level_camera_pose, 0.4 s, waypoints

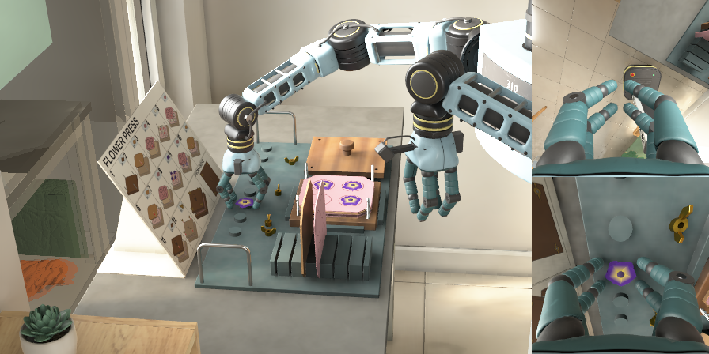R -100 1000 1778, 0 100 0, 99 0 -17, 43, tips 18 -29 131, 19 30 131, -19 29 131, -19 -30 131. L 223 712 1215, 0 100 0, -27 0 96, 8, tips 19 12 131, 19 -12 131, -19 -12 131, -19 12 131. Base. Camera 1028, -2 47 88, 100 5 0
R475750695500600500599500483043t500500500i500500500m500500500r500500500 L556678554500600500473500596008t500500500i500500500m500500500r500500500 B500500500

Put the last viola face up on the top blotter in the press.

R475750695500600500599500483033t500504500i500495500m500495500r500505500 Lm500500501
